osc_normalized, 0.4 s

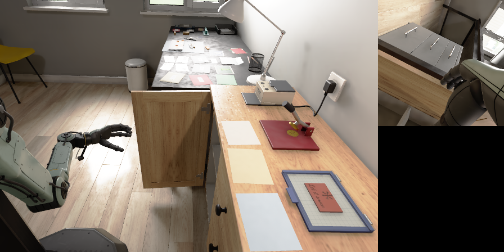R 170 558 529, 97 -9 -24, 9 100 0, 108, tips 19 -7 149, 27 119 150, 5 119 150, -16 120 145. Camera 476 -320 1251, 2 82 -57, 100 0 3

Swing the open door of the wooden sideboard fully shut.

[0.094, 0.322, 0.036, -0.004, -0.033, -0.142, -0.87, 0.000, 0.000, 0.000, 0.000, 0.000, 0.000, 0.000, 0.000, 0.000, 0.000, 0.000, 0.000]
